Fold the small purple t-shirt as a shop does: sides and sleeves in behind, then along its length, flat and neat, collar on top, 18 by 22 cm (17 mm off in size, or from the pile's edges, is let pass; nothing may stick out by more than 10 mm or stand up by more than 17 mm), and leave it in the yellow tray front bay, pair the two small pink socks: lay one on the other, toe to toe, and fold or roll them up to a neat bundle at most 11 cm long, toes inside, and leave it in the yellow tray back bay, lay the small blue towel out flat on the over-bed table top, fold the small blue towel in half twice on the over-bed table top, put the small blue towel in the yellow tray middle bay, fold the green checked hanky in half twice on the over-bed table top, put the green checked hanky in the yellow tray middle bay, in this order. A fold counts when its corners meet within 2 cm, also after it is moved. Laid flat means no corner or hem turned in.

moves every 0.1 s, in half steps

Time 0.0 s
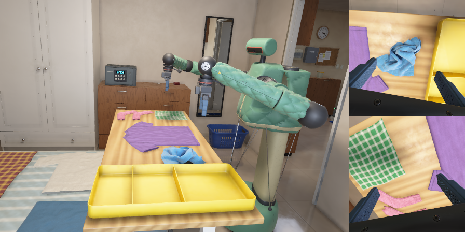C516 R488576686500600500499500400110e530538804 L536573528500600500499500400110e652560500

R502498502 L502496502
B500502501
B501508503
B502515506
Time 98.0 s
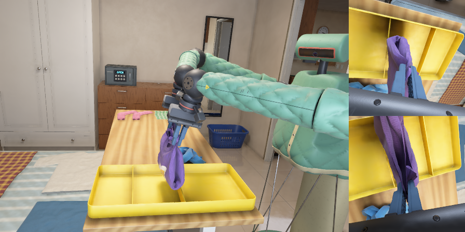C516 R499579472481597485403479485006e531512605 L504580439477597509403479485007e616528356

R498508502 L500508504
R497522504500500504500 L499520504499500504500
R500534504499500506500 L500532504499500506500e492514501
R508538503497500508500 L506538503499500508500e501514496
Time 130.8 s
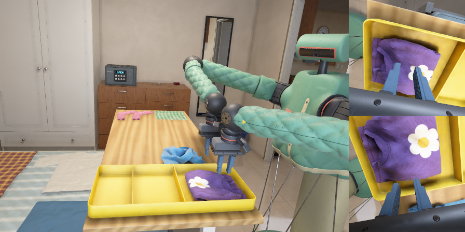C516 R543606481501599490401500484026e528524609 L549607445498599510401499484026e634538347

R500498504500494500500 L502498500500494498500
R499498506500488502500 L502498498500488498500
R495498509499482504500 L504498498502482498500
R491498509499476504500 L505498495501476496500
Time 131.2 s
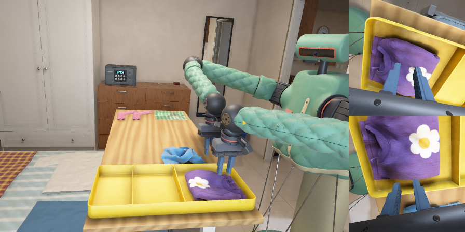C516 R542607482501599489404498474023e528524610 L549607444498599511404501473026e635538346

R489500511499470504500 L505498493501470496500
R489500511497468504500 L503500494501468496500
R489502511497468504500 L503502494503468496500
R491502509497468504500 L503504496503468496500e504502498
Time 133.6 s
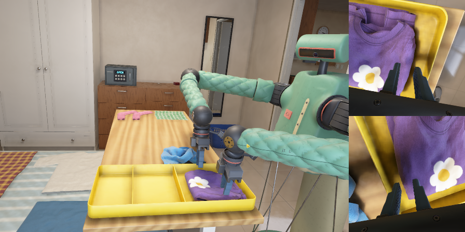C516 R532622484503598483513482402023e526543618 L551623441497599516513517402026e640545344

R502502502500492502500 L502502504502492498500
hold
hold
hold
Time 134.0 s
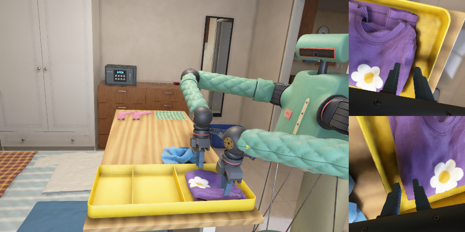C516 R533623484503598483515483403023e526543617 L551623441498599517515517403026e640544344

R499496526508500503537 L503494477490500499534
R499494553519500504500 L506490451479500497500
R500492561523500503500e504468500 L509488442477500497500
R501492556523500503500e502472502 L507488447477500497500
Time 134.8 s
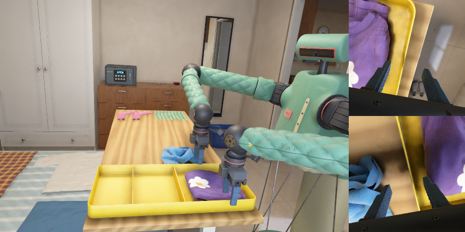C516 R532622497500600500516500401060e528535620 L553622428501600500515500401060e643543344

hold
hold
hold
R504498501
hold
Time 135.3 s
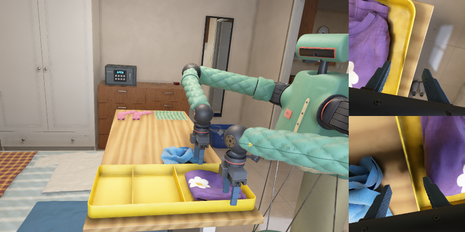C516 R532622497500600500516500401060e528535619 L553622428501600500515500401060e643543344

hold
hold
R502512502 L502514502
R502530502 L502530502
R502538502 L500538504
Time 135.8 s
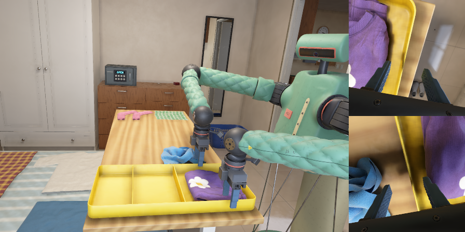C516 R532625497500600500516500401060e527537619 L553625428501600500515500401060e642544344

R502536502 L500538504e480506504
R502524500 L500530504
R503510496 L501518508
R505502489 L501508512
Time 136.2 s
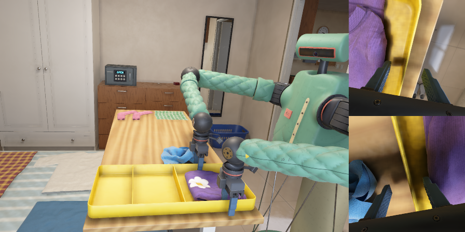C516 R532631496500600500516500401060e526540617 L552632429501600500516500401060e640545344

R504500487 L500502514
R502504488 L500502512
R501508492 L499504510
R503510494 L501504510
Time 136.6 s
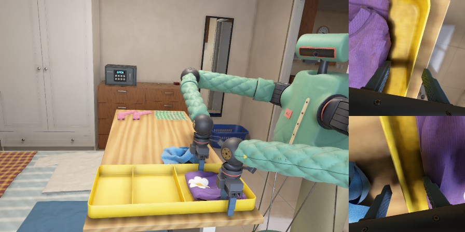C516 R533632493500600500516500401060e526542614 L552634431501600500515500401060e638545345

R503510496 L501504510
R504510498 L501504508
R502508498 L501504506
hold
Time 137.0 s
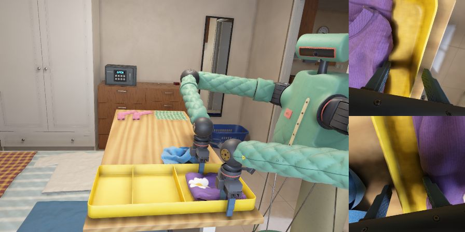C516 R533635492500600500515500401060e525543613 L552635432501600500515500401059e636546345

hold
hold
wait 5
R502500500 L500498504
L501498506
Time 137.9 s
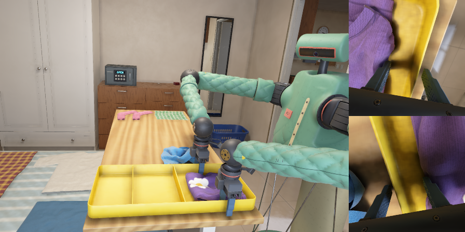C516 R533635492500600500516500401060e525544613 L552635432501600500515500401059e636546345

R504500498 L501498508
R503500496 L501496508
R502496498 L501494506
R502494502 L502492504
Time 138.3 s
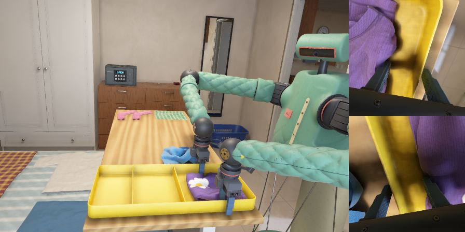C516 R533635491500600500515500401060e525543612 L552635433501600500515500401060e635546346

R503490506 L502488500
R501488510 L503486494
R500488516 L504488487
R499490520 L506490485
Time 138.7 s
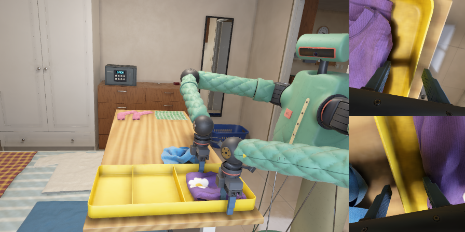C516 R533633493500600500516500401060e526542613 L552633431501600500515500401060e637546345

R499488522 L504488483
R499484520 L504482483
R500474514e502488504 L503472490
R500464504 L502464500e496486502
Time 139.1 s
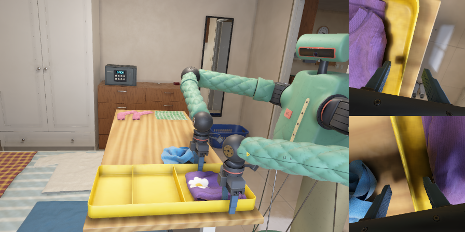C516 R533629496500600500516500401060e526540617 L552629428501600500515500401060e641545344

R503460492 L500460512
R506464481 L499462524
R507476473 L498474531
R504486471 L498486531
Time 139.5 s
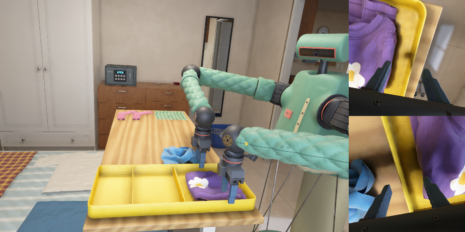C516 R533623491500600500516500401060e526536614 L552623433501600500515500401060e639542345

R504494481 L499494520
hold
hold
hold
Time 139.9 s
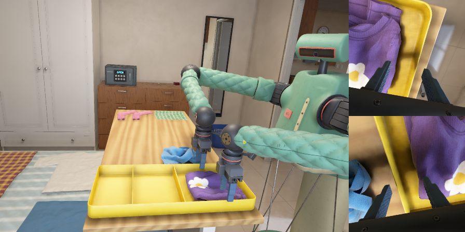C516 R533623489500600500515500401060e526536612 L552623434501600500515500401060e637542345

R510486503500500500540 L504486503500500500540
R519472504 L507472505
R536450501 L515452508
R554434499e505466491 L526438515e504480501
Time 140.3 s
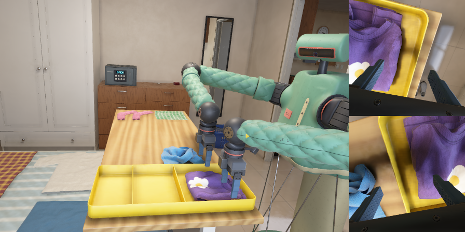C516 R539615489500600500515500401100e527533612 L554616435501600500515500401095e638540345

R572432493e504462483 L533432526
R573444489e503470473 L536442534
R557462487 L526460531
R535480490 L517478522
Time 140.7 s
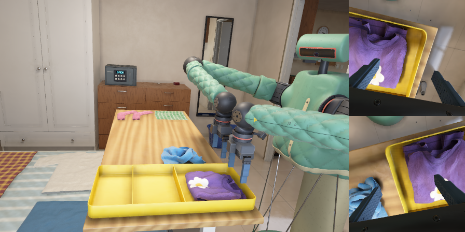C516 R552605487500600500515500401100e528525608 L560605441500600500515500401100e640536345

R516492496 L507490511
hold
hold
hold
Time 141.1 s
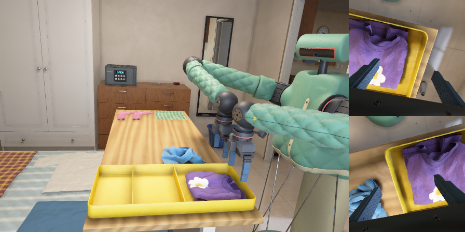C516 R553605486500600500515500401100e528524607 L560605442501600500515500401100e639535346

R498498502498500502500 L497498504
R488502503 L486498504
R476506503499500504500 L472500505
R464510502499500508500 L459504507
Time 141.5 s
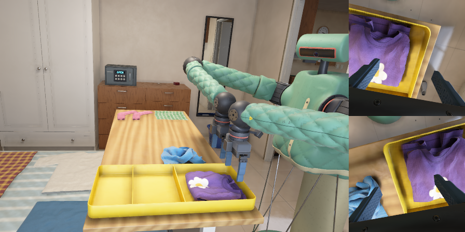C516 R550606486497600499515500401100e528525608 L556605443501600500515500401100e636535346

R452516504498500512500 L444512507
R444524505498500516500 L435520508e437496526
R444530503496500519500 L433530510e438498524
R448534502497500521500 L435534510e440506524
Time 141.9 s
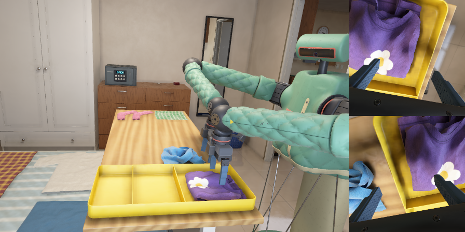C516 R537612487486599498515500401100e528526609 L542611444501600500515500401100e625534351

R458532503497500523500 L440542507e441514526
R466530502495500523500 L447546509e443516525
R474534501495500523500 L457554507e448524523
R480542502497500521500 L468560506e456526520
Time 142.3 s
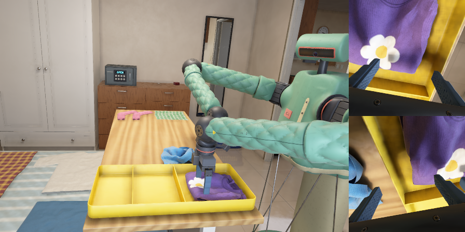C516 R530620487469595495516500401100e527528608 L530623445501600500516500401100e614537355

R490542501 L484556504
R498538502500500504500 L496546502
R502524502500500502500 L502530502
R502514502 L502518502
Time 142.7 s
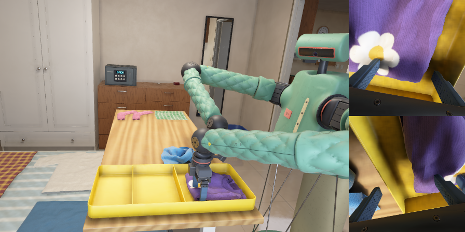C516 R529628487466594495515500401100e526532606 L529632445501600500515500401100e611541357

R502504502
L502498504
hold
hold
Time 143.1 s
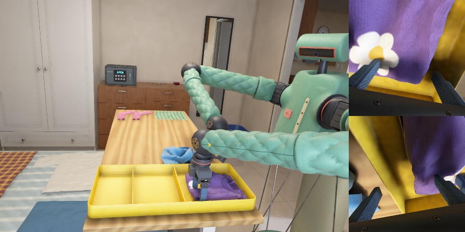C516 R529629487466594495515500401100e526532606 L529633446501600500515500401100e611542357

R502500502 L502500502
R502504502 L502504502
L502506502
R500502504 L500504502
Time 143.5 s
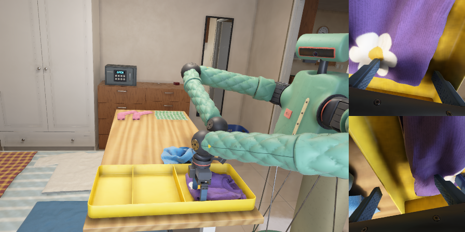C516 R529630487466594495515500401100e526533605 L529634446501600500515500401100e611542357

L502502502
R502500502 L502502502
hold
hold
hold
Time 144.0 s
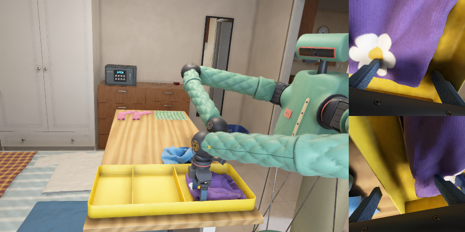C516 R529630487466594495515500401100e526533605 L529635446501600500515500401100e611543357

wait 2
R504500503 L502500502
R511502505e499504494 L502502502
R517502504
R523502505
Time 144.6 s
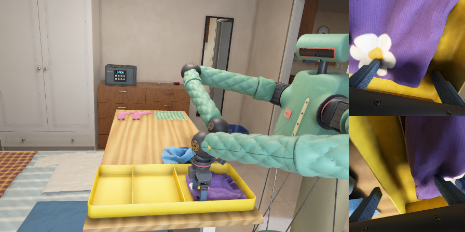C516 R531631487466594495515500401100e526533605 L529635446501600501515501401100e611543357

R527502507
R531502506
R537500505
R537498505
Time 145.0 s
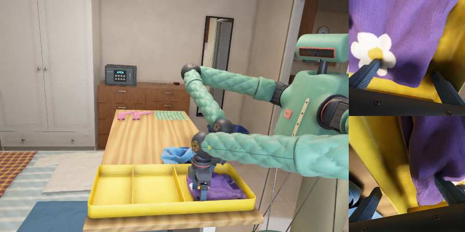C516 R537632488466594495515500401100e526534604 L529635446501600501515501401099e611543357

R537498505
R539500505
R539500505
R539500505
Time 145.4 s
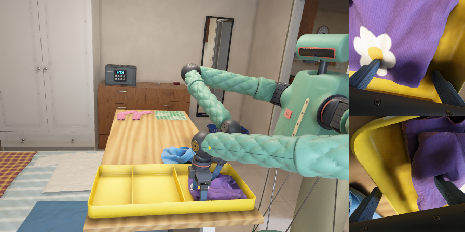C516 R545632489466594495515500401100e525534602 L529635446501600501515501401100e611543357

R539500505
R541500507
R539500507501498496500e499504490
R537500505501498492500e499506492
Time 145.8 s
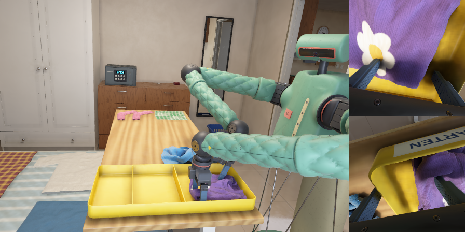C516 R553632489467594495515500401100e525534600 L529635446501600501515501401100e611543357

R533500506502500488500
R533500506502500486500
R527498507502498486500
R523498505502498488500
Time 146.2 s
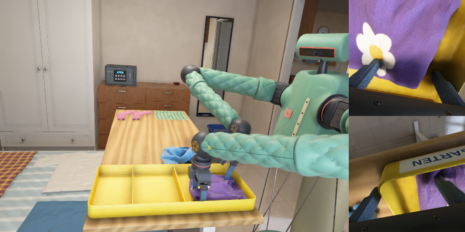C516 R560632490476597496516499401100e525536601 L529635446501600501515501401100e611543357

R519494504502500488500
R515488504502500488500
R506470503502500488500 L502494500
R500452502504500483500 L502482502
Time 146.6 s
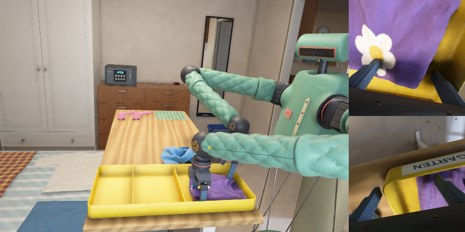C516 R562630491485599497516500401100e525536603 L529635446501600501515501401100e611543357

R492434501504500481500 L506456501e500480502
R482422500502500484500 L512430499
R469418498502500488500e507472521 L526416497
R461420495501500490500e506474519 L544412495
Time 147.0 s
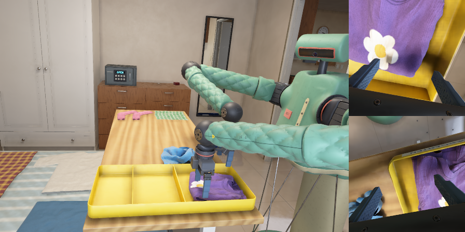C516 R558614490497600500516500401100e527530608 L532622445501600500516500401100e615537355

R469438496501500494500 L561422490
R482460498 L573434491
R495480493 L582448494
R500490488 L584462496e556498479
